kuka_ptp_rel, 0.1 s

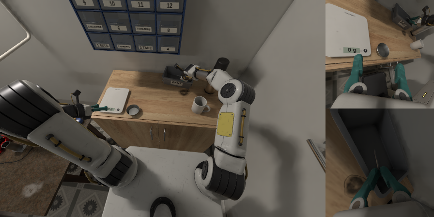R joints 14 57 38 74 116 -25 -24, 686 -77 101, 63 11 -77, 76 -31 57, 2. L joints 64 18 3 125 -122 -68 -112, 342 373 157, 63 -52 -58, -35 -85 39, 72. Torso joints 604. Camera 13 7 694, 55 5 -83, 9 -100 0

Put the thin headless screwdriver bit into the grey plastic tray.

R: PTP_REL {A1 0.21, A2 2.24, A3 1.83, A4 -3.67, A5 0.91, A6 -2.02, A7 -4.68}
R: GRIP(0.0)
